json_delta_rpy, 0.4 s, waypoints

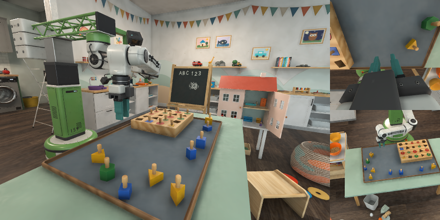R 759 -291 882, -1 1 -100, 16 -99 -1, 32. Base. Camera 1152 -730 1050, -41 88 -24, 90 43 3

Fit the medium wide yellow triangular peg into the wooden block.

{"arm": {"position": {"x": 1.3, "y": -119.9, "z": -19.5}, "rotation": {"roll": -0.1, "pitch": -0.4, "yaw": 8.4}}}
